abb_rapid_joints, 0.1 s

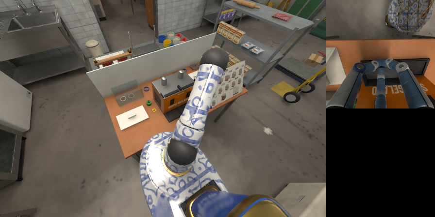R joints 52 49 -6 103 8 33 -122, 303 -368 105, -5 7 -100, 51 86 4, 0, tips 0 -5 146, 6 3 146, -8 6 147. Torso joints 586. Base. Camera 0 116 877, 47 -27 -84, -49 -87 0
MoveAbsJ [52.2,48.6,-5.6,103.2,7.5,33.5,-121.9], vmax, fine, tool0;
g_MoveTo 0.0;
Set_thumb [0.0,-5.2,146.4];
Set_index [6.1,3.0,145.8];
Set_middle [-8.1,5.9,146.6];
Set_torso [586.2];
Set_base [0.0,0.0,0.0];

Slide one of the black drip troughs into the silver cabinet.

MoveAbsJ [50.5,52.0,-5.5,99.9,8.5,33.3,-119.1], vmax, fine, tool0;
g_MoveTo 22.8;
Set_thumb [0.0,16.2,132.3];
Set_index [-18.6,-10.3,125.4];
Set_middle [18.4,-10.9,125.4];
